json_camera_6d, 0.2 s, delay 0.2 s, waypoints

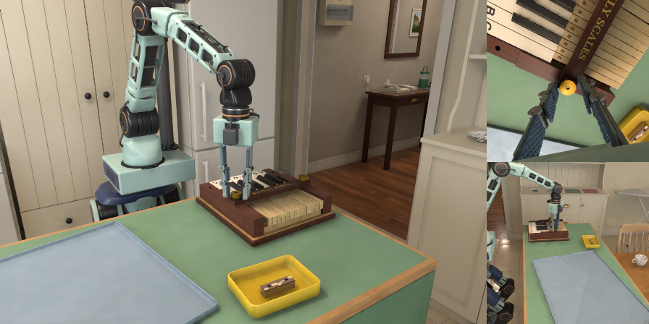R -18 67 932, 0 94 33, 96 9 -26, 38. Base. Camera 472, 0 -95 -32
{"arm": {"position": [-0.018, 0.067, 0.932], "rotation": [0.275, -0.316, 0.908, 0.962, 0.092, -0.259], "gripper": 0.038}, "base": [0.000, 0.000, 0.000]}

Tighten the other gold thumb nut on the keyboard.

{"arm": {"position": [-0.018, 0.067, 0.932], "rotation": [-0.455, -0.296, 0.840, 0.890, -0.151, 0.429], "gripper": 0.017}, "base": [0.000, -0.001, 0.000]}
